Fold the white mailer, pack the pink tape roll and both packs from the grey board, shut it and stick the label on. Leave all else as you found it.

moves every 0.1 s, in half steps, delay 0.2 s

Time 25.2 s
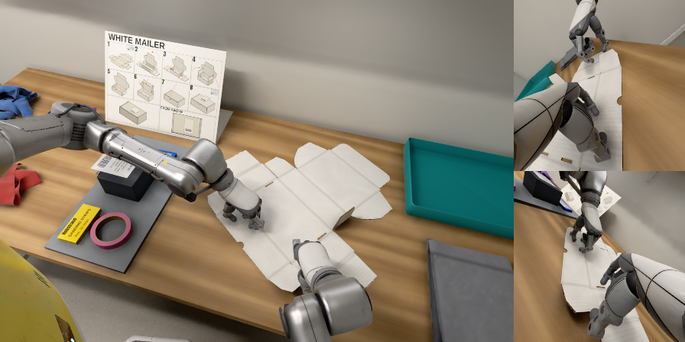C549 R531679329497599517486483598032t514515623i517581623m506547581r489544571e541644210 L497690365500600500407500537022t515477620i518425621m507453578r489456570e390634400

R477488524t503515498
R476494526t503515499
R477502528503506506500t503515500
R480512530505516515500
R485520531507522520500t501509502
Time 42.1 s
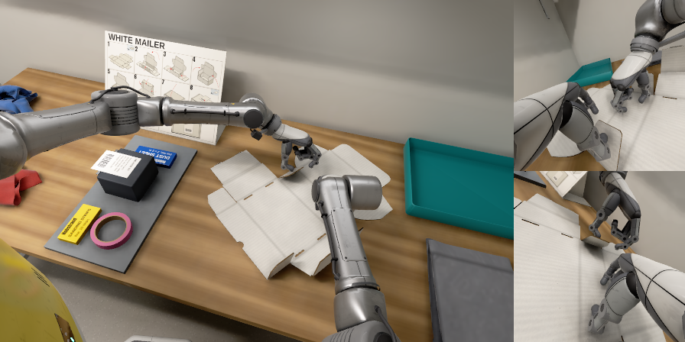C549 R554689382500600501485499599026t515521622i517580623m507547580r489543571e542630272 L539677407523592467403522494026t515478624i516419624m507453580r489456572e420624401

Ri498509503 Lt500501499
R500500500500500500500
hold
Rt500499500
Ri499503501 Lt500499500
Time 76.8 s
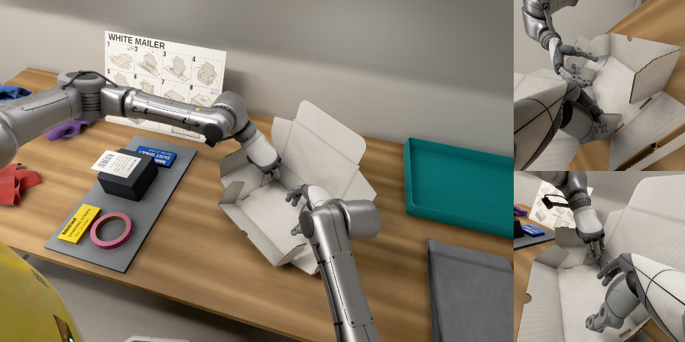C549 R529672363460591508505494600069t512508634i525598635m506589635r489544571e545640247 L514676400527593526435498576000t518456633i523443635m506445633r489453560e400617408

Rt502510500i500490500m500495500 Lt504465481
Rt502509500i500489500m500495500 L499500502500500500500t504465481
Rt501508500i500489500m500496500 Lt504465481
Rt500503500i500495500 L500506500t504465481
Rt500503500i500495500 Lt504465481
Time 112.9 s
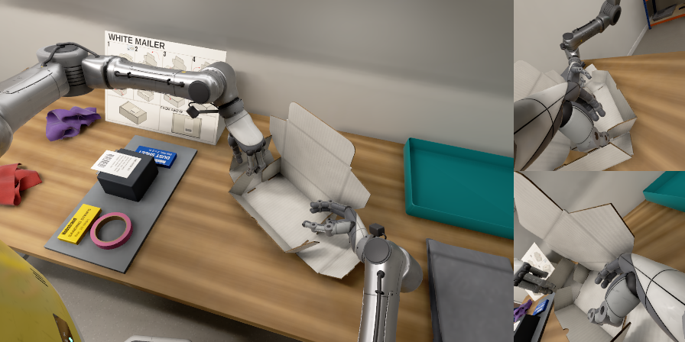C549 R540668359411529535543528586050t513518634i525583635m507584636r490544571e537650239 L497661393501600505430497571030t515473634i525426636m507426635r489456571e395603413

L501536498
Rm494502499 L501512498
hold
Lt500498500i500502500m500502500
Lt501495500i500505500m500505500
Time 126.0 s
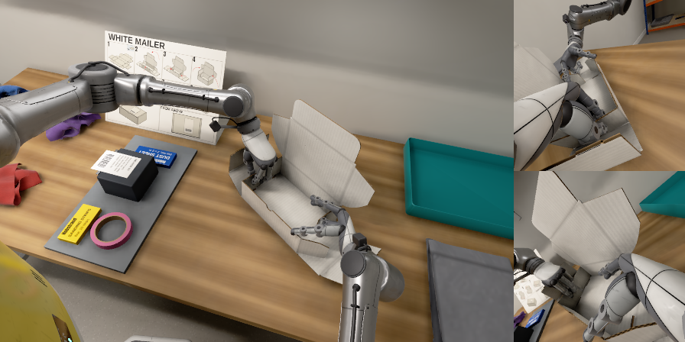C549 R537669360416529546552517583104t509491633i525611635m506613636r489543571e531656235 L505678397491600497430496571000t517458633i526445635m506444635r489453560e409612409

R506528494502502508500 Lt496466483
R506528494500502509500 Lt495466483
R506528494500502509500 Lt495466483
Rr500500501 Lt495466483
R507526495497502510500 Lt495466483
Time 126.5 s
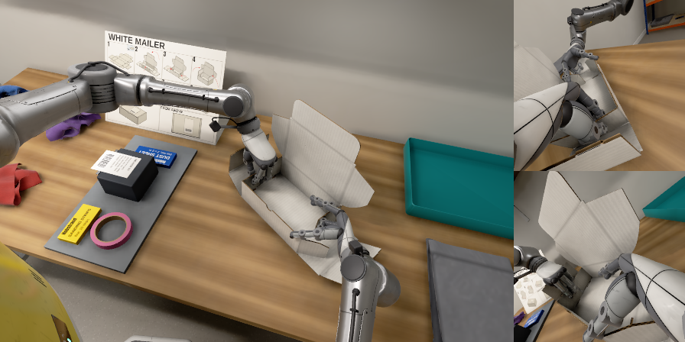C549 R537670360417529548553509584104t508488632i525611635m506613635r489544571e528658234 L505678397491600497430496571000t517458633i526445635m506444635r489453560e409612409

Rt501504501 Lt495466482
Lt495466482
Rt501505502 Lt498474488i496513494m499515490
Rt501506502m492503499 Lt498491497i499504498m500506497
Lt500501500i501500500m499500500
Rt501507502 Li501500500m499500500
Rt501507502 Li500499500m500499500
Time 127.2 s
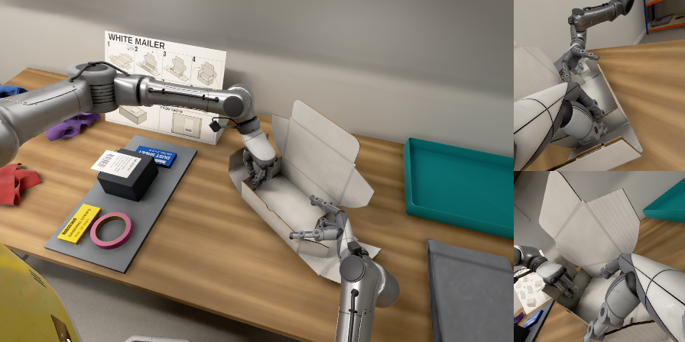C549 R537670360418529549553509584104t508487632i525611635m506613635r489544572e528658234 L505678397491600497430496571000t517458633i525445635m507444635r489453560e409612409

Rt501508502m492502499 Lt500501500
Rm492502500 Lt500503499i499498499m500498499
Rt501508503 Lt499507500i500491499m500492499r500502503
Rt501509503 Lt499508501i500485500m500488500r500503507
Rt501508502 Li500490500m500492500r500503507
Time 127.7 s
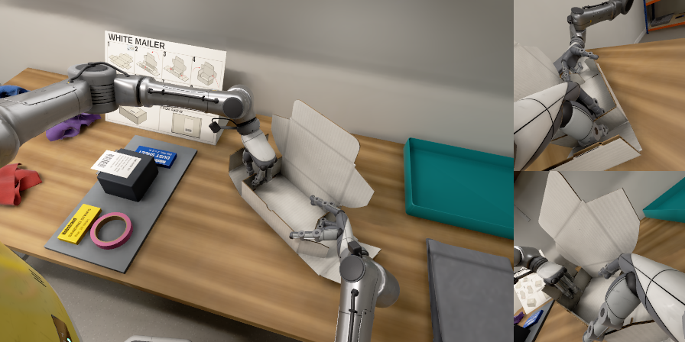C549 R536670360418529549553509584104t509488632i525611635m506613635r489544572e528658234 L504679397491600497430496571003t517461633i526442636m506441635r489453560e409612409

Rm492501499 Lt500502501i500497501m500497501r500501506
Rr499500500 Li500502500r500500504
Rm492501499 Lr500500503
Rt501505501
hold
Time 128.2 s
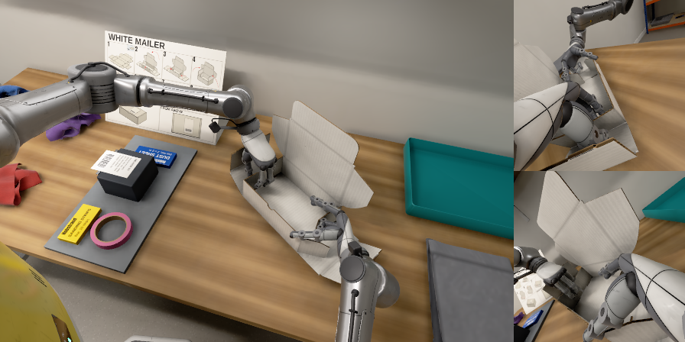C549 R537670360418529549553509584104t509490633i525611635m507613635r489544572e528658234 L504679397491600497430496571021t515468634i526431636m506431635r489456569e409612409

Rt501504500
Rm493501499r501500500
L502482501
R507522495499500511500t500503501 L502446501
R507520495500500509500t500504501 L502422504500500496500t499503500i500496500m501497500
R507518495500500509500 L502418508499500493500
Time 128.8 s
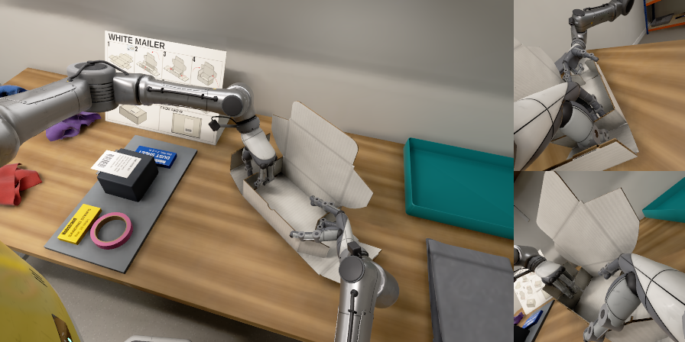C549 R537671360418529549553509584104t509491632i525611635m507612635r489544572e528658234 L504675397492600497430496571020t516468634i526432635m506431636r489456571e408612409

R507518495501500507500t501504501 L502420513499502490500m500497500
L504426514498502487500
R507518495501500507500 L504446514497500489500t500501500
L504470509499500495500
Rm494502500 L502486504499500497500
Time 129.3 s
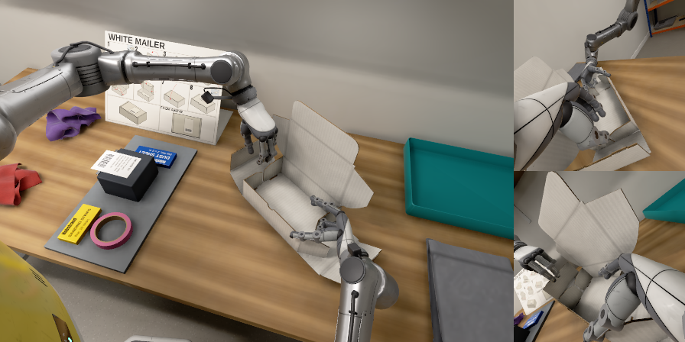C549 R537670360418529550553507584104t509491632i525611635m506612635r490544572e527659234 L505654400501600497430503571027t515471634i526428635m507427636r489456571e404603413

hold
hold
Rr499499499
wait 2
R506516497501500505500 L481500521492494491500e464502503
Rm495500499r500501501 L458500541483490481500e430510502
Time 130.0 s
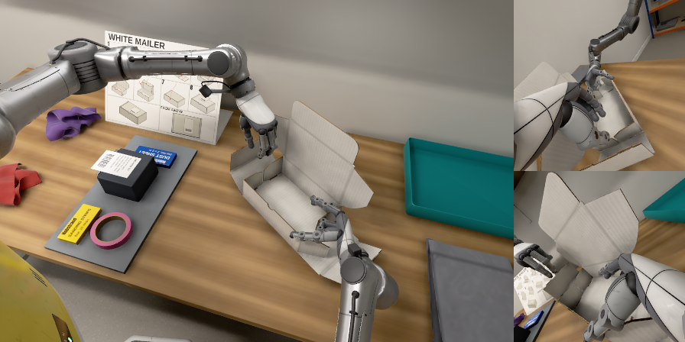C549 R537670360418528550553507584104t509491633i525611635m506614635r489543571e527659234 L505651401503600496430505571028t515471634i526428635m507427636r489456571e402602413

R503514499501500505500 L446502550479488476500e421520497
R504514498502500504500 L447506548477486475500e427528491
Rm496499500r501500501 L455512543477486475500e436532487
L462520538479486476500
L468532532482486476500
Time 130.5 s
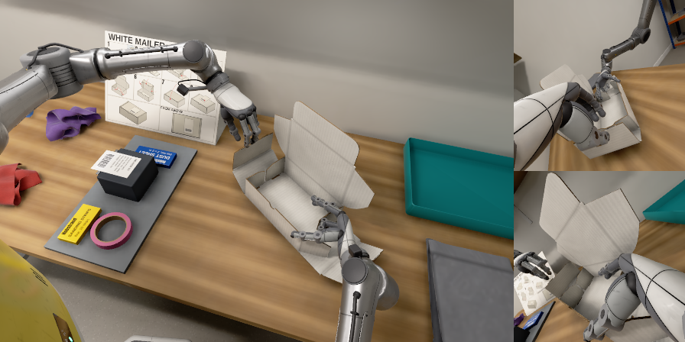C549 R537671360418528550553506584104t509492633i525611635m505614635r489543571e527659234 L494652411523596481427529561028t515471634i526428635m507427636r489456571e386605413

Rm497500500 L474546525482488476500
Rm498500501r500501500 L485558514482492478500
L494564503486496480500
L501546498492498486500
L501524498495498493500
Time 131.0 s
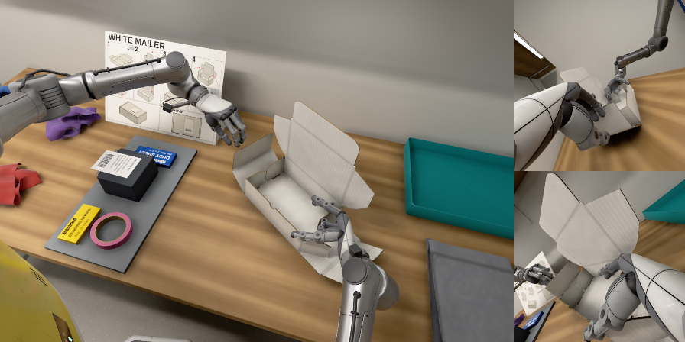C549 R537671360418528550554506584104t509492633i525611635m506613635r490544572e527659234 L488662418545584469430555547028t515471634i526428635m507427636r489456571e375619406

Rm497499500r499500500 L501510498
hold
Rm498498500
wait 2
R502512497503500502500
R502512497504500500500
Rr501500500
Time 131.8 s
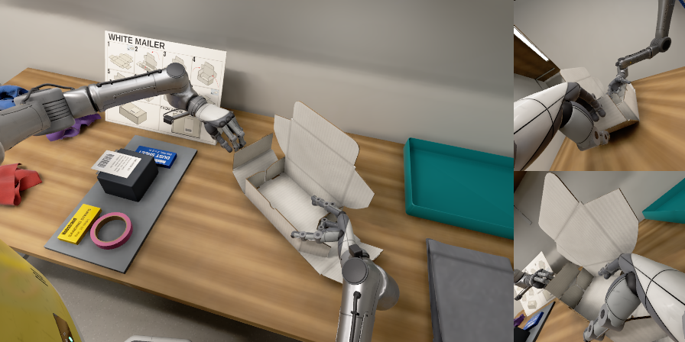C549 R537671360418528550554507584104t509492633i525611635m507612635r489544572e527659234 L488667417550580467433560544028t515471634i526428635m507427636r489456571e376626403

Rm497500500
Rr501499499
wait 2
Rm498500500r499500500
hold
Rr499500501
hold
R502510497505498499500r500501501
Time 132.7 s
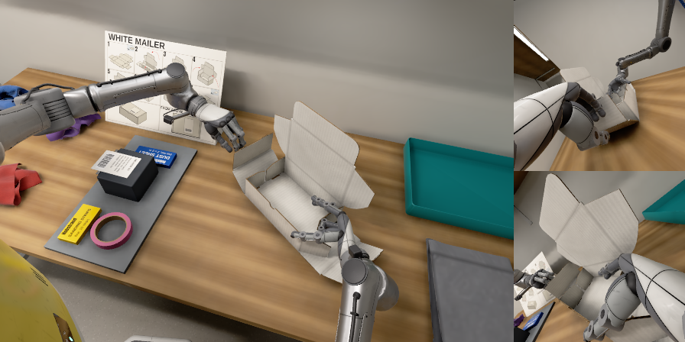C549 R537671360418528551554506584104t509492633i525611635m506613635r489543571e527659233 L488667417550580467433560544028t515471634i526428635m507427636r489456571e376626403

hold
R504510498505500499500
Rm499499500
hold
Rm500499500
hold
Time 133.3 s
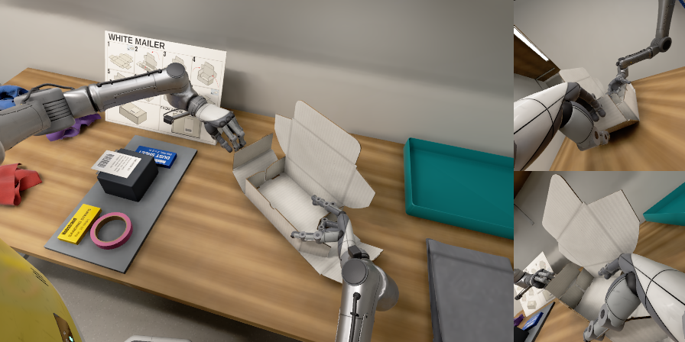C549 R537670360419528551554504584104t509492633i525611635m506612635r489544572e527659233 L488667417550580467433560544028t515471634i526428635m507427636r489456571e376626403

Rr501500500
hold
Rm500500501
R502510497
R502508497506498497500
hold
Rr499500500
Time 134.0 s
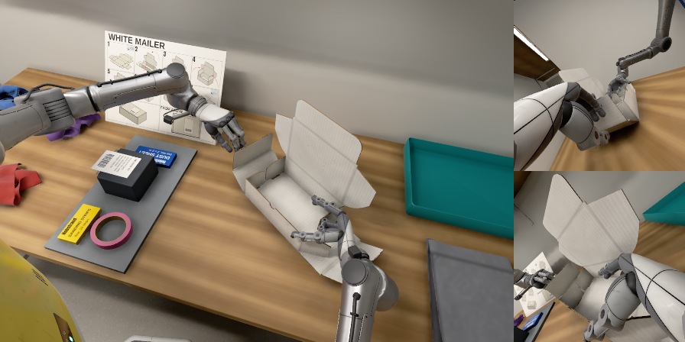C549 R537670360419528551554504584104t509492633i525611635m507613636r490544572e527659233 L488667417550580467433560544028t515471634i526428635m507427636r489456571e376626403

hold
hold
Rm499499500r500499499
hold
R502512497503500502500
R504514498501500503500 L504502498
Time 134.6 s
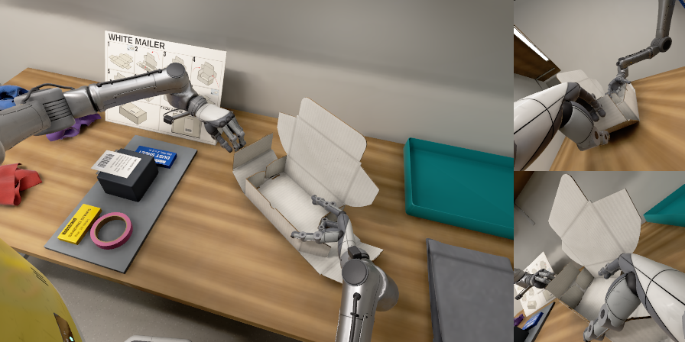C549 R537670360419528551554503584104t509492633i525611635m507613636r489543571e527659233 L488667417550580467433560544028t515471634i526428635m507427636r489456571e376626403

R503518499500498504500r500501501 L517518494496502495500
R503520499499498506500m498499499 L532532488493504492500t500501500i500499500m500499500e544528491
L536522477t499504500i500495500m500496500
L534500469499502497500t500501500i500499500m500499500
Rm495502500 L533486466499506497500t499503500i500495501m500497500
